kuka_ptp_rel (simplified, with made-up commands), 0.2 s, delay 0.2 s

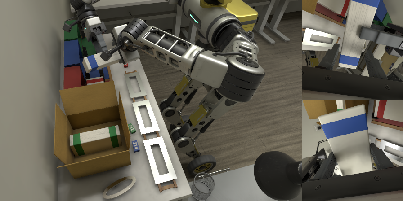R joints 101 19 -92 70 137 -70 30, 491 51 241, -18 68 -71, 19 -68 -71, 71. L joints 120 54 -106 111 127 -50 64, 437 82 263, 18 -68 -71, 19 -68 71, 56. Torso joints 372. Base. Camera 505 737 711, -19 -65 -74, -96 28 0

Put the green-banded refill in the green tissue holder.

R: PTP_REL {A1 1.00, A2 2.14, A3 -1.79, A4 0.96, A5 -3.25, A6 -2.36, A7 -8.57}
R: GRIP(69.0)
L: PTP_REL {A1 0.36, A2 0.86, A3 0.03, A4 -2.28, A5 0.31, A6 -4.09, A7 -3.00}
